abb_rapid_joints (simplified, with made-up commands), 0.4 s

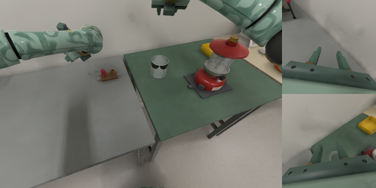R joints 110 21 -73 81 78 -105 -83, 724 -123 310, 78 -11 -62, -15 -99 -1, 43. L joints 110 25 -107 77 86 -118 -29, 698 298 146, 44 69 -57, 84 -54 0, 51. Torso joints 210. Base. Camera 201 -3 457, 63 -3 -78, -4 -100 0
T_ROB_R: MoveAbsJ [109.5,20.6,-73.3,81.3,77.8,-105.5,-82.9], v10, fine, tool0;
T_ROB_R: g_MoveTo 42.8;
T_ROB_L: MoveAbsJ [109.7,25.3,-107.5,77.0,86.1,-118.3,-28.9], v10, fine, tool0;
T_ROB_L: g_MoveTo 50.7;
Set_torso [210.5];
Set_base [0.0,0.0,0.0];

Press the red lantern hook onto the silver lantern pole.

T_ROB_L: MoveAbsJ [105.1,8.3,-105.2,58.4,94.8,-123.5,-22.8], v300, fine, tool0;
